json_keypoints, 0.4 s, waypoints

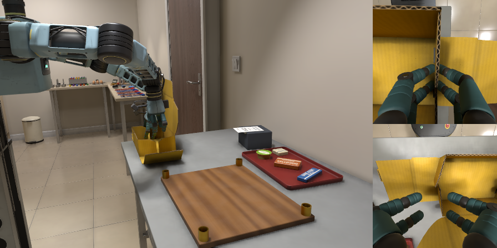R 491 -68 109, 6 7 -100, 6 100 7, 39, tips 19 -28 112, 19 28 112, -19 28 113, -19 -28 112. L 506 182 21, -19 1 -98, 5 100 0, 0, tips 19 8 130, 19 -5 130, -19 -5 130, -19 8 130. Base. Camera 236 -1130 401, 32 92 -24, 94 -34 -4
{"right": {"points": [483.0, -76.1, 228.4, 489.1, -97.8, 106.8, 492.6, -38.6, 111.0], "thumb": [18.6, -27.9, 112.1], "index": [18.6, 27.8, 112.0], "middle": [-18.6, 27.8, 112.6], "ring": [-18.6, -28.0, 112.2]}, "left": {"points": [529.1, 180.7, 138.8, 506.5, 192.4, 21.1, 505.4, 172.5, 21.1], "thumb": [18.7, 8.2, 129.6], "index": [18.6, -5.0, 129.9], "middle": [-18.6, -4.9, 130.1], "ring": [-18.6, 7.6, 130.3]}, "base": [0.0, 0.0, 0.000]}

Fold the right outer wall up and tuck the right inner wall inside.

{"right": {"points": [488.0, -113.6, 256.7, 487.9, -131.1, 134.3, 491.7, -72.1, 140.3], "index": [18.6, 28.4, 112.5], "middle": [-18.6, 27.9, 112.5], "ring": [-18.6, -28.6, 112.1]}, "left": {"points": [530.8, 181.7, 125.9, 505.0, 193.4, 8.9, 503.9, 173.5, 8.9], "thumb": [18.3, -6.3, 122.5], "index": [18.6, 16.6, 117.2], "middle": [-18.6, 19.8, 115.9], "ring": [-18.6, -18.3, 116.3]}}
